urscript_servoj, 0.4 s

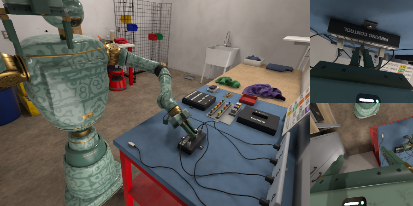R joints 151 33 -99 92 -97 139 -170, 379 -160 454, -1 0 -100, 0 100 0, 110. L joints 74 49 -87 97 29 -58 95, 653 266 56, 84 1 -54, -1 100 0, 14. Torso joints 316. Camera 882 -292 530, -57 66 -48, 74 67 4
servoj([2.6338, 0.5781, -1.7297, 1.6061, -1.6972, 2.4254, -2.9716]) # right
rq_move(0) # right
servoj([1.2884, 0.8583, -1.5243, 1.6942, 0.5076, -1.0055, 1.6585]) # left
rq_move(223) # left
set_torso([0.316])

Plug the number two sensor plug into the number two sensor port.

servoj([2.6316, 0.5728, -1.7332, 1.5978, -1.6988, 2.4254, -2.9769]) # right
servoj([1.2587, 0.8413, -1.5246, 1.6580, 0.4714, -0.9764, 1.6659]) # left
rq_move(255) # left
